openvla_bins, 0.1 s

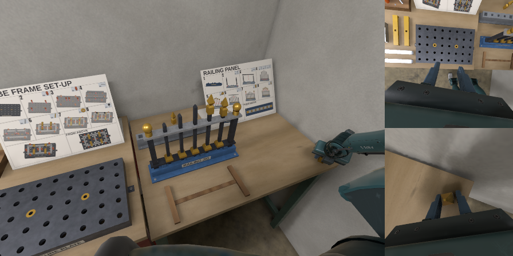R 561 130 771, 30 37 88, 81 39 -44, 34. L -377 72 274, -7 47 88, 98 -13 14, 43. Base. Head -21 42. Camera 632, 0 -74 -67

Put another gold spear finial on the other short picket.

128 128 128 128 128 128 0 128 128 128 128 128 128 99 128 128 128 128 128
